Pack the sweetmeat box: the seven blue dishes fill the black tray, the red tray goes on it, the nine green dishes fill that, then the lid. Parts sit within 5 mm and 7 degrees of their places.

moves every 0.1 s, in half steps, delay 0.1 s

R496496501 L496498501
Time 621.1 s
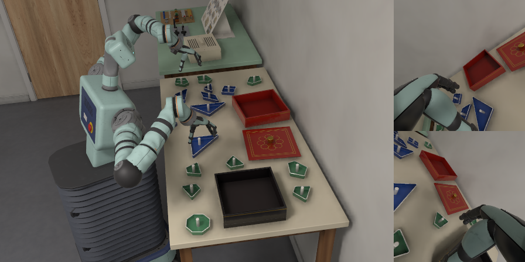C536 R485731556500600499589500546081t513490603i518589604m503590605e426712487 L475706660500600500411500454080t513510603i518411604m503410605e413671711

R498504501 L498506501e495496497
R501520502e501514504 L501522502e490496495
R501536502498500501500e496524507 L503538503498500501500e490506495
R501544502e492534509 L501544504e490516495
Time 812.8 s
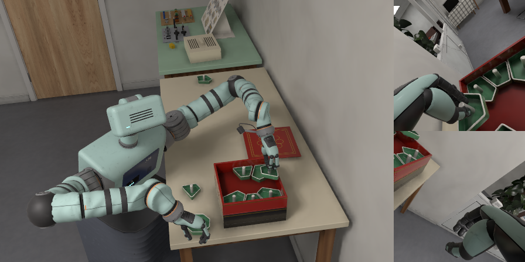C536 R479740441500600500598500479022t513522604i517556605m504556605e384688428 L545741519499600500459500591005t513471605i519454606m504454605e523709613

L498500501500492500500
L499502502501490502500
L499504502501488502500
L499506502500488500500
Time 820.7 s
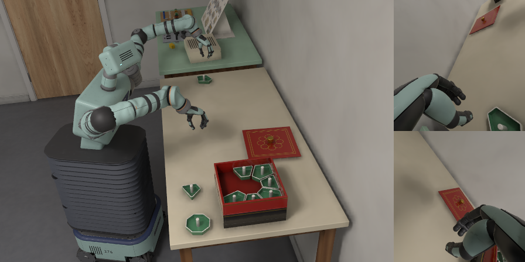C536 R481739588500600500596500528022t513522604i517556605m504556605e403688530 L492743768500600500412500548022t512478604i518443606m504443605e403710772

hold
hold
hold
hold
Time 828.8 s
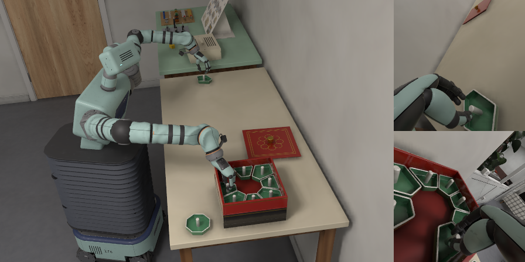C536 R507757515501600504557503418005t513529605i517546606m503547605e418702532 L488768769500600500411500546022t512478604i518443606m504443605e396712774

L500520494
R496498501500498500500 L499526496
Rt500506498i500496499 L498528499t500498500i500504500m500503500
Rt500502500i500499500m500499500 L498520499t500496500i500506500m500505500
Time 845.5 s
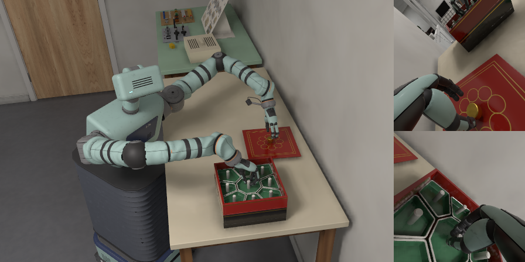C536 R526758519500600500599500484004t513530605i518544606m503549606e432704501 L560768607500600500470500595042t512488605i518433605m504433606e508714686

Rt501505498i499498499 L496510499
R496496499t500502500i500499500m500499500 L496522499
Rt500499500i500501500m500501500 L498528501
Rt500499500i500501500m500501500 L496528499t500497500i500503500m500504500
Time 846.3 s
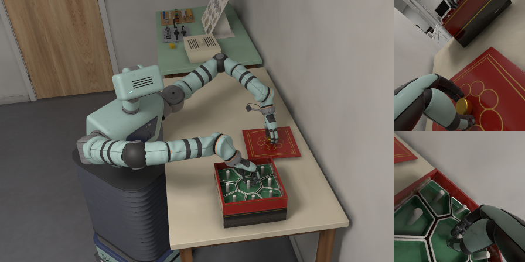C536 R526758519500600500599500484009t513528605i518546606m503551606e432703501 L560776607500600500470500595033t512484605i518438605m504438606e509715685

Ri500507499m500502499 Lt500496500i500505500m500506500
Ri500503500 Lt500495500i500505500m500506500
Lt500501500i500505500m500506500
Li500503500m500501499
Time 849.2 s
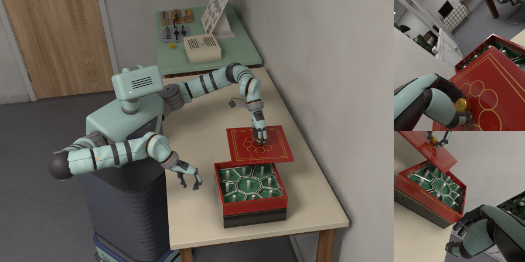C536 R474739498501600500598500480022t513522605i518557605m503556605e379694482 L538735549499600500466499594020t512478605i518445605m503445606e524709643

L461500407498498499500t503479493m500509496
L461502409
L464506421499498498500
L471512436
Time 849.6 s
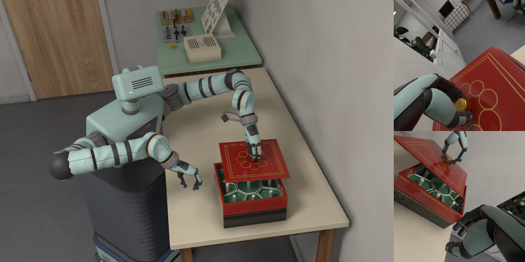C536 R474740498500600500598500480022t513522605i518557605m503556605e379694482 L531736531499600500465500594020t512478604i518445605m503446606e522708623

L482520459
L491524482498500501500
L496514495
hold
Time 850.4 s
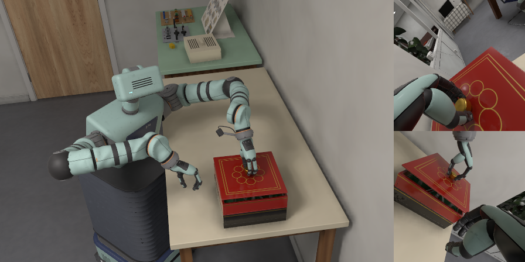C536 R474740498500600500598500480022t513522605i518557605m503556605e379694482 L526742517500600500464500593020t513478604i518445605m503446606e520710613

R501498504 L502496506
hold
R499496504
hold
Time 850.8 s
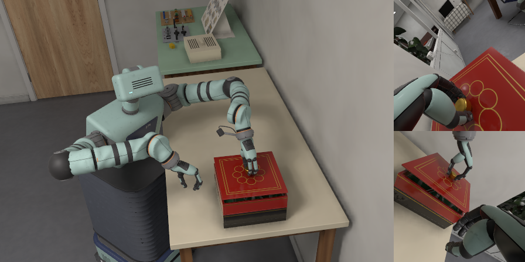C536 R474740498500600500598500480022t513522605i518557605m503556605e379694482 L526742518499600500464500593020t513478604i518445605m503446606e520710613

hold
L497500505
L497504505498498499500
L497508505
L497510505
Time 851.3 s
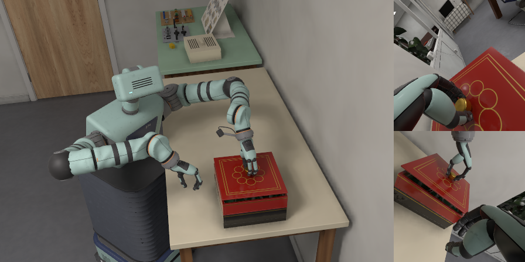C536 R474740499500600500598500480022t513522605i518557605m503556605e379694482 L526743518500600499464501593020t513478604i518445605m503446606e520710614

L497512503499500498500
L499510502
L499506502
L499502502
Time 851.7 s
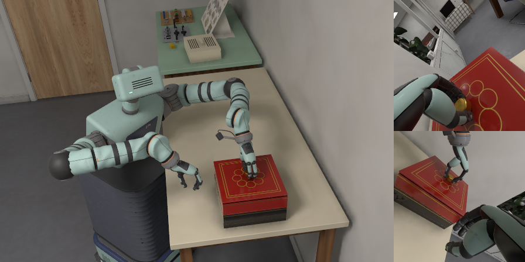C536 R474740499500600500598500480022t513522605i518557605m503556605e379694482 L526747518501600499463501593020t513478604i518445605m503446606e521712614

hold
L497496503
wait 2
L499498502t501484496i499510497m501507498
L499496502t500494499i500503499m500502499
Lt500501500i500499500m500499500
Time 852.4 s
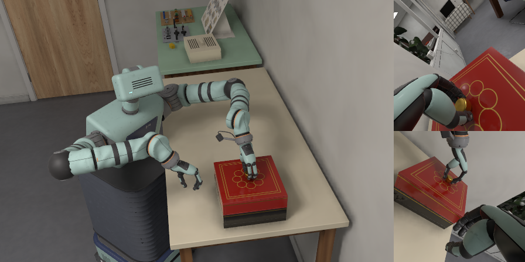C536 R474740499500600500598500480022t513522605i518557605m503556605e379694482 L526748518501600499463501593021t513479605i518445605m503445606e521712614

Lt500501500i500499500m500499500
Lt500501500i500498500m500498500
Lt500502500i500498500m500498500
Lt500505500i500495500m500493500
Lt500509499i500491500m500490499
Lt500506500
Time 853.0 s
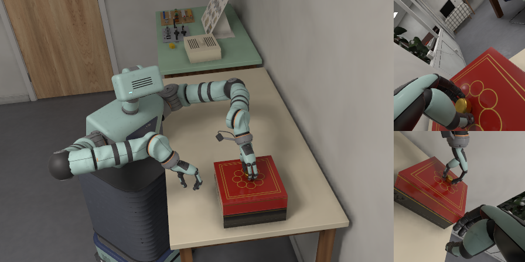C536 R474740499500600500598500480022t513522605i518557605m503556605e379694482 L526748518501600499463501593031t513483605i518440605m503440606e521712614

hold
Lm501498500
hold
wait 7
L499492502
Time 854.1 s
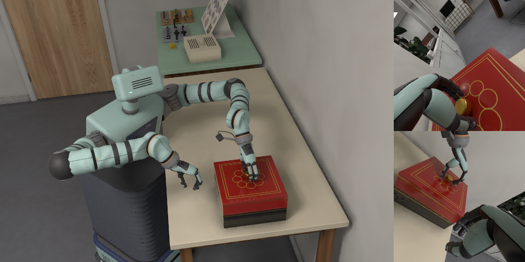C536 R474740499500600500598500480022t513522605i518557605m503556605e379694482 L526748518501600499463501593042t512488605i518434605m504433605e521712614

L499486502
L499476502
L498464507
L498456523500498500500
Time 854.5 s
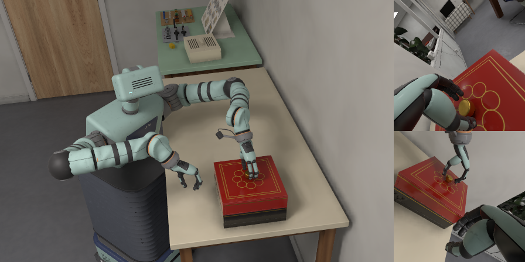C536 R474740499500600500598500480022t513522605i518557605m503556605e379694482 L526744518501600499463501593042t512488605i518434605m504433605e521711614

L500454542500494500500
L501462568500490500500
L503468591500486500500
L502472601501484502500
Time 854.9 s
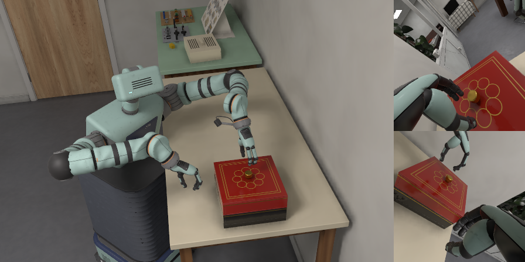C536 R474740498500600500598500480022t513522605i518557605m503556605e379694482 L526736529501600498458502591042t512488605i518434605m504433605e521706622

L501476604502484501500e498476588
L504480605502484501500
L503482603503484503500
L501486598502484501500
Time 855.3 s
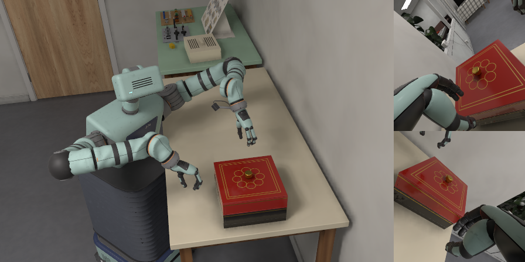C536 R474740499500600500598500480022t513522605i518557605m503556605e379694482 L526732552501600498447502585042t512488605i518434605m504433605e521702643

L502492585502486501500
L501496566502490501500
L499498548502494501500
L499498525502496501500
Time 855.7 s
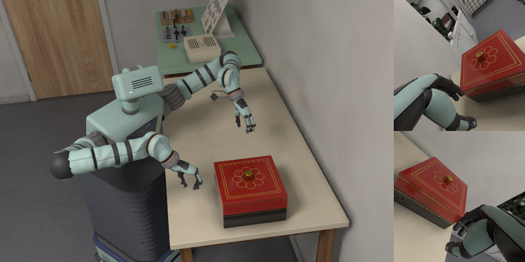C536 R474740499500600500598500480022t513522605i518557605m503556605e379694482 L527730567501600499440501580042t512488605i518434605m504433605e518702660

hold
hold
hold
hold
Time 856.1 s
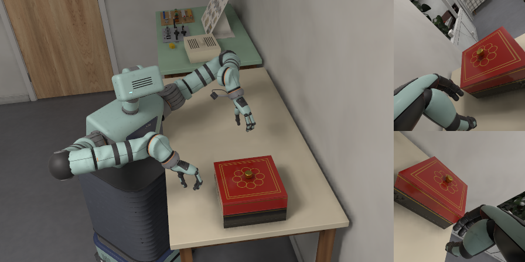C536 R474740499500600500598500480022t513522605i518557605m503556605e380694482 L527731570500600500439500579042t512488605i518434605m504433605e517702662

hold
hold
hold
hold
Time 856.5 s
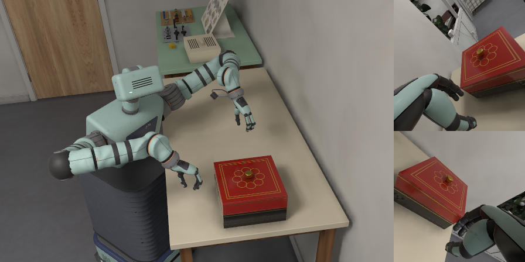C536 R474740499500600500598500480022t513522605i518557605m503556605e380694482 L527731571500600500439500579042t512488605i518434605m504433605e517702662

hold
hold
hold
hold
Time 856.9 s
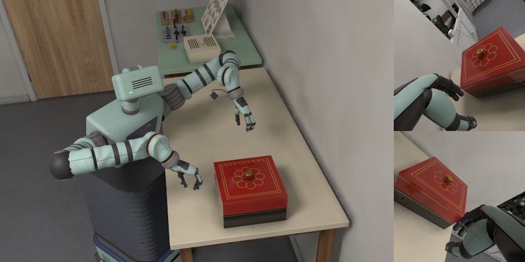C536 R474740499500600500598500480022t513522605i518557605m503556605e380694482 L527731570500600500439500579042t512488605i518434605m504433605e517702662

done
